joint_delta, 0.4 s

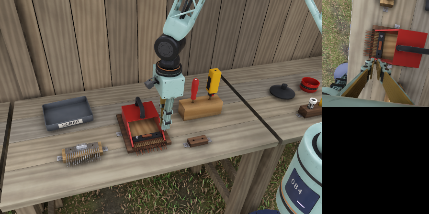R joints 39 35 125 1 19 -40, 511 -385 96, 1 0 -100, 0 -100 0, 10. Torso joints 149. Base. Camera 807 396 825, -26 -74 -61, -95 31 3

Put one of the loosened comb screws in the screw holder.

R531467605504434466490 B500500500
